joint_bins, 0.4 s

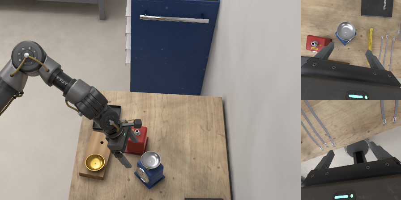R joints 132 -13 -131 101 -33 32 -155, 456 33 169, 0 0 -100, 0 -100 0, 110. L joints -36 124 23 103 -45 6 131, 562 502 196, 43 0 -90, 0 -100 0, 98. Torso joints 737. Camera 727 -286 1508, -9 62 -78, 98 19 4

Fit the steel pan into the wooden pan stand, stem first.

128 128 128 129 128 128 128 255 95 129 137 96 165 118 114 227 128
